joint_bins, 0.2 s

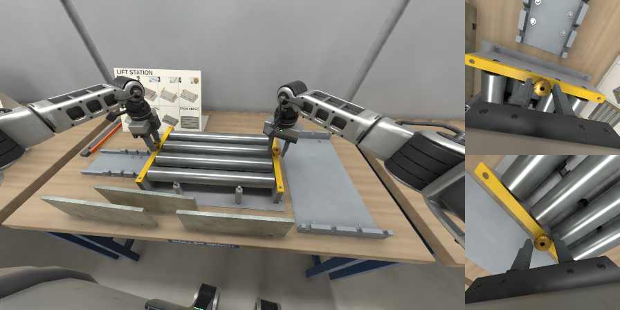R joints 77 11 -79 59 -106 91 -113, 549 -61 107, 0 -1 -100, 33 94 -1, 41. L joints 71 59 -74 79 -100 88 121, 493 393 107, 0 0 -100, 98 21 0, 41. Torso joints 432. Base. Head 11 46. Camera 119 16 502, 68 14 -72, 20 -98 0

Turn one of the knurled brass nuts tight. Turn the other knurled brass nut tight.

131 128 123 126 133 126 46 94 125 128 132 128 126 129 209 96 128 128 128 128 128 128
